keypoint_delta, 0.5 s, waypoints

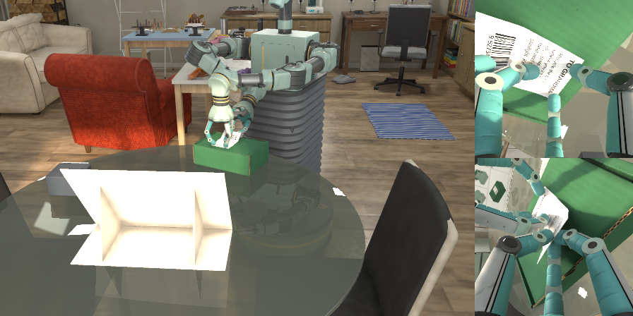R -33 657 1690, -41 53 -74, 26 85 46, 0, tips 0 -10 147, 6 4 147, -7 4 146. L -71 664 1617, -1 100 -3, 51 -2 -86, 43, tips 0 30 146, 25 -14 145, -26 -15 146. Base. Camera 762, -1 41 91, 100 2 0

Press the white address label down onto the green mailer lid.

R501499500496488494503512507t500495500i509505500m494503500 L501508500502500496498501503t500500500i505497503m500499501 B500500500
